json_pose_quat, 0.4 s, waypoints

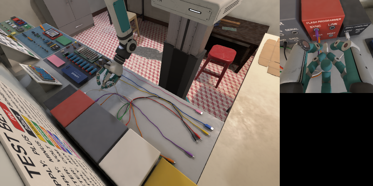R 543 -86 123, 74 -4 -67, -57 -57 -59, 23, tips 0 -29 146, 28 -9 147, 6 7 146, 12 -17 93, -8 -3 146. Base. Camera 717 393 669, -40 -44 -80, -72 70 -3
{"arm": {"position": [0.543, -0.086, 0.123], "rotation": [0.173, -0.807, 0.430, -0.367], "gripper": 0.023, "thumb": [0.000, -0.029, 0.146], "index": [0.028, -0.009, 0.147], "middle": [0.006, 0.007, 0.146], "ring": [0.012, -0.017, 0.093], "little": [-0.008, -0.003, 0.146]}, "base": [0.000, 0.000, 0.000]}

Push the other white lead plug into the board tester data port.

{"arm": {"position": [0.538, -0.003, 0.108], "rotation": [0.236, -0.862, 0.296, -0.338], "gripper": 0.021, "middle": [0.003, 0.006, 0.145], "little": [-0.006, -0.002, 0.145]}}
